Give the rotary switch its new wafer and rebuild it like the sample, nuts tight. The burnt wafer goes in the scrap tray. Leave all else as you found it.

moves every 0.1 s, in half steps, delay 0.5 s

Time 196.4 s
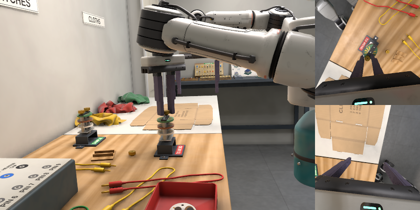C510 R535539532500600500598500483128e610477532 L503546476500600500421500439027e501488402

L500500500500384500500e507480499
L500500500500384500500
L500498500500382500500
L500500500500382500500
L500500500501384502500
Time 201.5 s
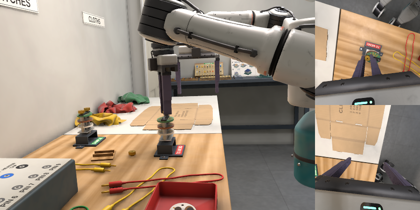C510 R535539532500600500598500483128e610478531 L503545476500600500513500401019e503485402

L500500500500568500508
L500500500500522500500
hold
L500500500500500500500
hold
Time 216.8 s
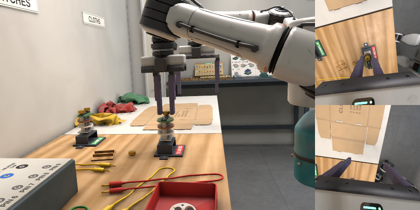C510 R535539532500600500598500483128e610477532 L503546477500600499599500485027e504481402

L500500500500388500500
L500500500500390500500
L500500500500390500500
L500498500500388500500
L500500500500388500500
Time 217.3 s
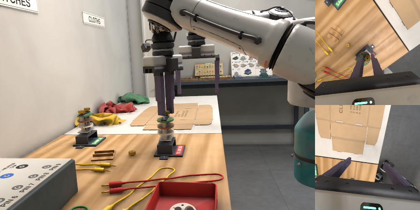C510 R535539532500600500598500483128e610478532 L503546476500600500560500580027e506477402

L500500500500388500500
L500500500500388500500e522476505
L500500500500388500500
L500500500500396500473
L500500500500436500500
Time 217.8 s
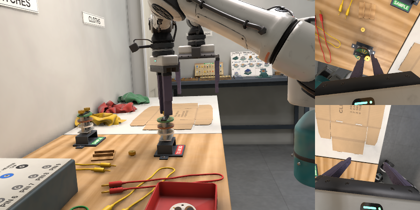C510 R535539532500600500598500483128e610477532 L503546477500600500459500591027e510471402

Le511492504
L500500500500498500500
hold
hold
hold
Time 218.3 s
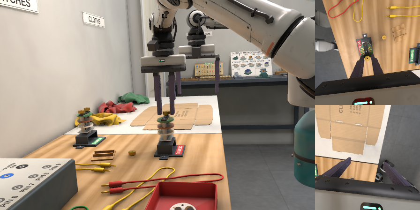C510 R535539532500600500598500483128e610478532 L503546477500600500400500510027e515466403

hold
L500500500500548500500
L500500500500596500500
L500500500500610500500
L500500500500610500500
L500500500500612500500
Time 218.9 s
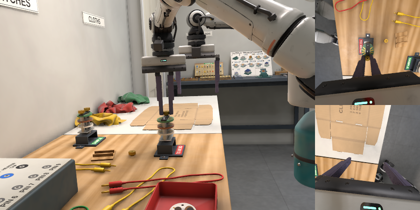C510 R535539532500600500598500483128e610478531 L503546477500600500400500500018e516465403

L500500500500612500500
L500500500500612500500
L500500500500612500500
L500500500500612500500
L500500500500610500500e492512499
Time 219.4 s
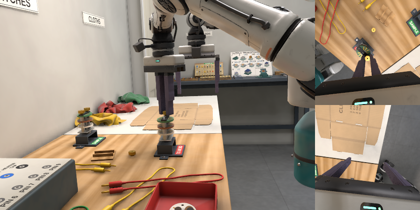C510 R535539532500600500598500483128e610478531 L503546476500600500437500578018e512469402

L500500500500610500500
L500500500500612500500
L500500500500612500500
L500500500500612500500
L500500500500612500500
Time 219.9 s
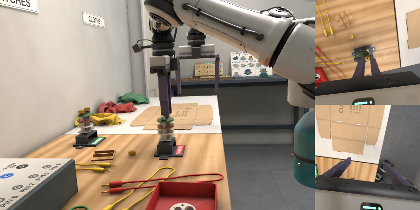C510 R535539532500600500598500483128e610478531 L503546476500600500548500588018e507475401

L500500500500612500500
L500500500500612500500e496510501
L500500500500612500500
L500500500500612500500
L500500500500612500500
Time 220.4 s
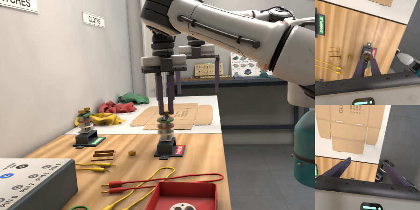C510 R535539532500600500598500483128e610478532 L503546476500600500599500511018e505479401

L500500500500612500500
L500500500500612500500
L500500500500612500500
L500500500500612500500e498506501
L500500500500612500500
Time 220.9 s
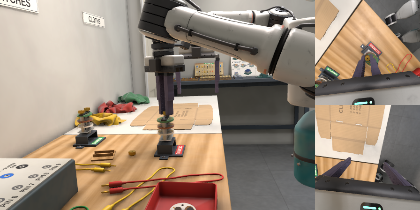C510 R535539532500600500598500483128e610478532 L503546476500600500557500418018e503483401

L500500500500612500500
L500500500500612500500
L500500500500604500510
L500500500500564500509
L500500500500522500500
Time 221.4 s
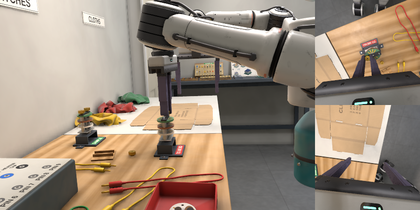C510 R535539532500600500598500483128e610478532 L503546476500600500455500411018e502487402

hold
hold
hold
hold
hold
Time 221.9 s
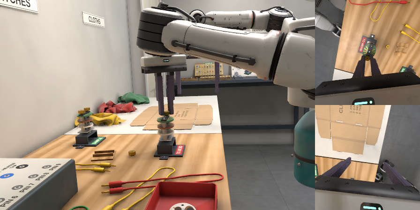C510 R535539532500600500598500483128e610478531 L503546477500600500404500472018e501489402

L500500500500492500500
L500500500500454500500
L500500500500412500500
L500500500500394500500e504484499
L500500500500392500500
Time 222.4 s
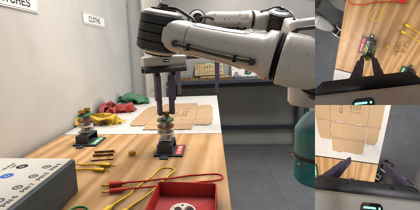C510 R535539532500600500598500483128e610478531 L503546476500600500404500472027e501489402

L500498500500392500500
L500500500500392500500
L500500500500392500500
L500500500500392500500
L500500500502392499500
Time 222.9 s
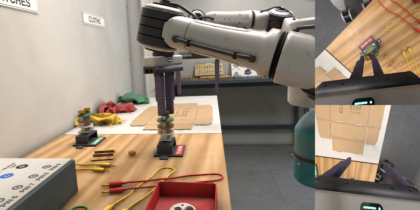C510 R535539532500600500598500483128e610478531 L503546476500600500441500419027e502488402

L501500502502392499500e505482496
L500498500500390500500
L500498500500390500500
L500500500500392500500
L500500500500392500500
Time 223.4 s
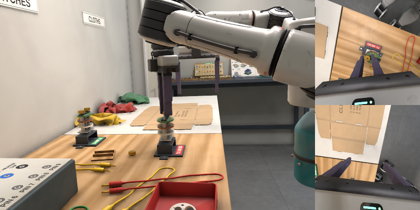C510 R535539532500600500598500483128e610478531 L503546476500600500540500408027e503485402

L500500500500392500500
L500500500500392500500
L500500500500392500500
L500500500500392500500e511478501
L500500500500392500500
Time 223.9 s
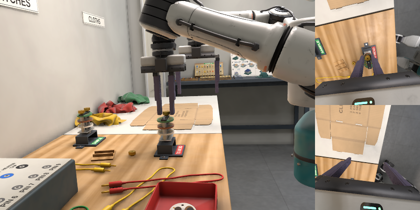C510 R535539532500600500598500483128e610477532 L503546476500600500599500488027e504481401

L500500500500392500500
L500500500500392500500
L500500500500390500500
L500500500500390500500
L500500500500392500500
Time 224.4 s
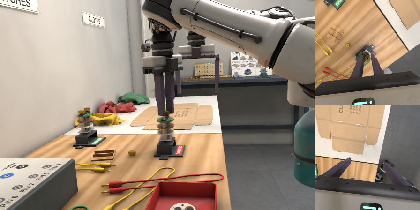C510 R535539532500600500598500483128e610477532 L503546477500600500561500579027e506477401

L500500500500392500500e519478508
L501500502500392500500
L500498500500392500500
L499498498500400500473
L500500500499438498500
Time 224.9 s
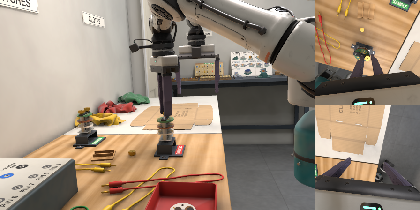C510 R535539532500600500598500483128e610477532 L503546477500600500462500592027e509472402

hold
L500500500500498500500
hold
hold
hold
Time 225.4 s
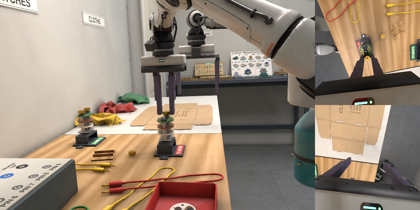C510 R535539532500600500598500483128e610478532 L503546476500600500402500521027e514466403

hold
L500500500500548500500
L500500500500598500500
L500500500500614500500
L500502500500614500500
L500502500500614500500
L500500500500614500500e488516497
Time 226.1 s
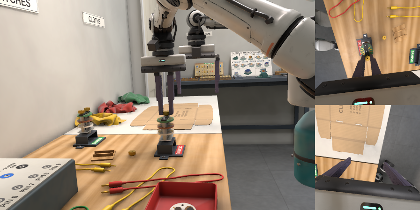C510 R535539532500600500598500483128e610478531 L503546477500600500403500523019e514466403

L500502500500614500500
L498502501500614500500
L498502501500614500500
L498502501500614500500
L498502501500616500500
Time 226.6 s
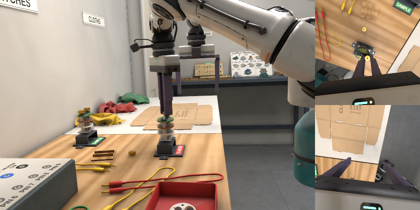C510 R535539532500600500598500483128e610478531 L504546476500600500474500597019e509472402

L498502501500616500500e493512501
L498502501500614500500
L498502501500614500500
L498502501500614500500
L498502501500616500500
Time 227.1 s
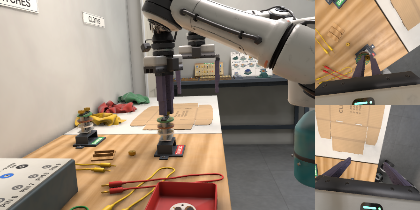C510 R535539532500600500598500483128e610477532 L504546476500600500574500567019e506477401

L501502502500616500500
L501502502500614500500
L501502502500614500500
L501502502500616500500e498508501
L500502500500616500500
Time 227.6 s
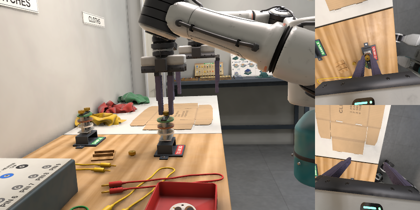C510 R535539532500600500598500483128e610477532 L503546476500600500589500454019e503482401

L500502500500614500500
L500502500500614500500
L500502500500606500500
L500502500500566500500
L500502500500526500500
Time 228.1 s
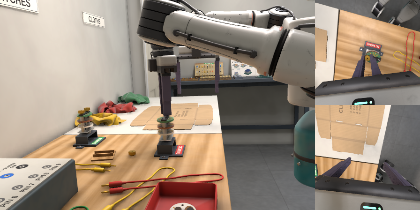C510 R535539532500600500598500483128e610477532 L503546476500600500510500401019e502485401

hold
hold
L500502500500504500515
hold
hold
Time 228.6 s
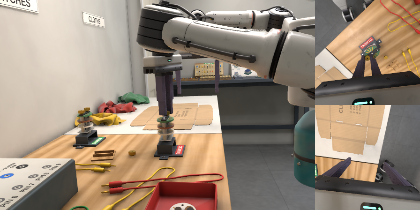C510 R535539532500600500598500483128e610477532 L503546477500600500434500425019e501488402

hold
L500496500
L500480500
L497464500500494500500
L481464492500466500500
L461474483500436500500
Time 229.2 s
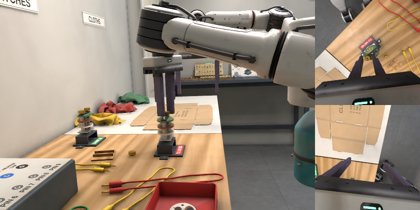C510 R535539532500600500598500483128e610477532 L503546477500600500433500426034e501488402

L446490477500414500500
L443506476500404500500e492492481
L444516478498402501500
L448520480500402500500
L455530482500402500500
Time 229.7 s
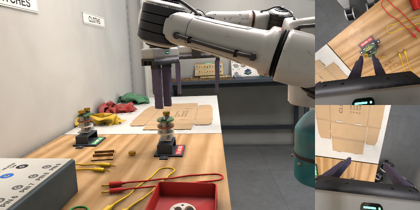C510 R535539532500600500598500483128e610477532 L500539475500600500447500415034e502485402

L462538484500400500500
L471548490500400500500
L478556492500402500500
L481560492498402501500
L482560494500402500500
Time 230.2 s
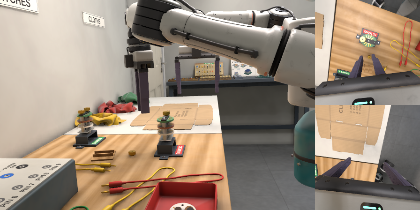C510 R535539532500600500598500483128e610478532 L485542469500600500535500406034e500485397

L485554494501414502500e494512492
L488544494501430502500
L494524499500460500500
L500508500500488500500
L500500500
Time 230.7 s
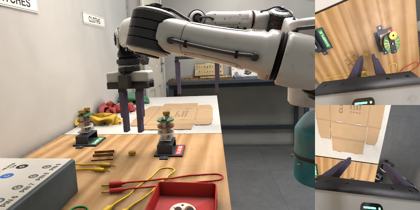C510 R535539532500600500598500483128e610478532 L478559467501600500599499483034e497491394

hold
L500502500
L500514500
L500530500
L500534500
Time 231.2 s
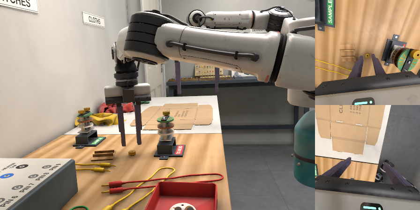C510 R535539532500600500598500483128e610478532 L476565466500600500599500517034e496493394

L500530500
L500518500
hold
hold
L500500500500500500466
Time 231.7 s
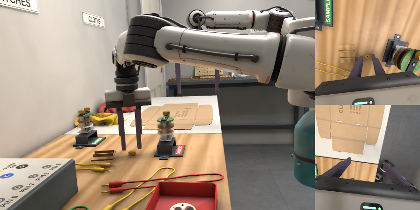C510 R535539532500600500598500483128e610478532 L476569466500600500599500516034e496494394

hold
hold
hold
hold
hold
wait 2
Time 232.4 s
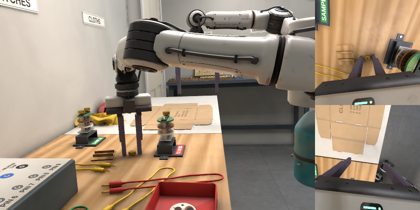C510 R535539532500600500598500483128e610478531 L476572466500600500599500516034e495496394

L500488500500484500500
L500478500500468500500
L500468500500456500500
L500462500500444500500
L506446501500422500500
L513434500500402500500
L517430499500394500500
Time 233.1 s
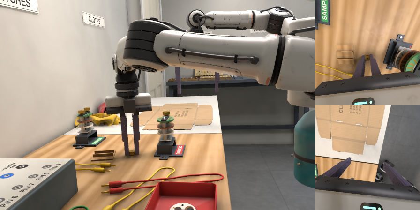C510 R535539532500600500598500483128e610478532 L476572466500600500598500521018e496496394

L522432498499392498500e517450499
L527434499499392498500
L533438500500390500500
L540452499500390500500
L550462499499392498500
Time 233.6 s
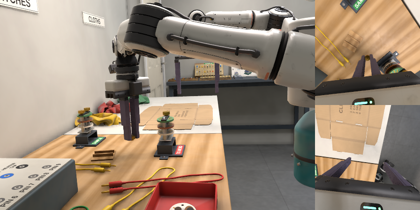C510 R535539532500600500598500483128e610478531 L477559466500600500565500576018e497488393

L562472497499392498500
L566482496500390500500
L554502498500392500500e523462494
L537520499500400497500e522470503
L521526501500426497500e526472507
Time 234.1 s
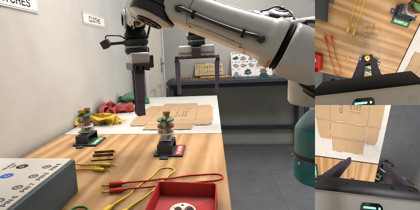C510 R535539532500600500598500483128e610477532 L486542465500600501467499594018e502475392

L507524499499454498500e542458515
L500512500500478500500e537466514
hold
hold
L500500500500500500500
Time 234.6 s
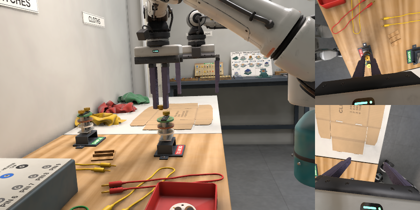C510 R535539532500600500598500483128e610478532 L501540465500600500401500515018e510463391

hold
hold
L500502500
L500504500
L500508500
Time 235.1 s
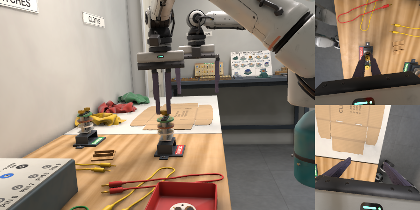C510 R535539532500600500598500483128e610478532 L501543465500600500400500500018e514459392

L500510500
L500510500
L500508500
L500506500
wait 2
L500504500500548500500
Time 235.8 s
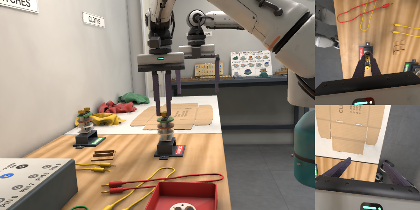C510 R535539532500600500598500483128e610478531 L501544465500600500400500500018e514459393

L500504500500596500500
L500504500500610500500
L500504500500612500500
L500504500500614500500
L500504500500614500500
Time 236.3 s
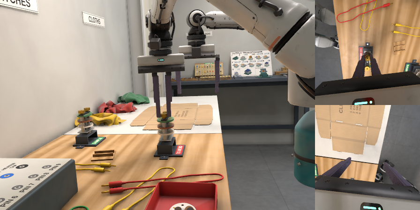C510 R535539532500600500598500483128e610477532 L501545465500600500400500505018e514459393

L500504500500612500500e483522495
L498504501500612500500
L498504501500614500500
L498504501500614500500
L498504501500614500500
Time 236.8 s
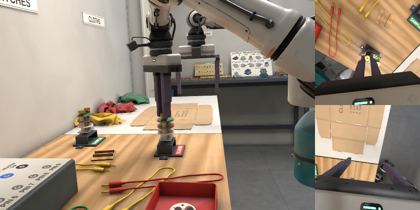C510 R535539532500600500598500483128e610478532 L502545465500600500455500589018e507466391

L498504501500614500500e490518500
L498504501500612500500
L498504501500612500500
L498504501500614500500
L500504503500614500500
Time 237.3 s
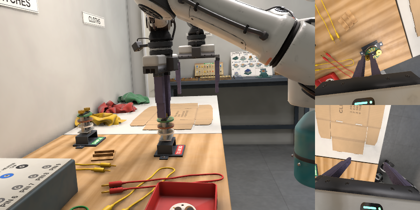C510 R535538532500600500598500483128e610478531 L502545465500600500557500582018e503472390

L500504503500614500500
L500504503500614500500e494514502
L501504502500612500500
L501504502500612500500
L501504502500614500500
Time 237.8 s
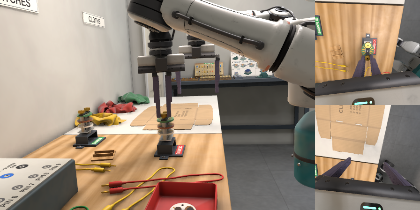C510 R535539532500600500598500483128e610478531 L501545464500600500599500490018e500478389

L501504502500614500500
L501504502500614500500e497510502
L501504502500614500500
L500504500500614500500
L500504500500614500500
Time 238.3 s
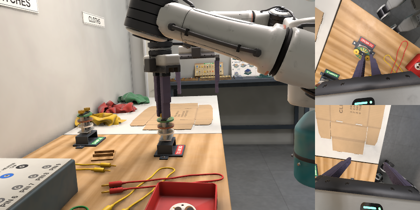C510 R535539532500600500598500483128e610478531 L501545465500600500539500408018e498482390

L502504499500612500500
L502504499500604500510
L500504500498566501509
L500504500498524501500
hold
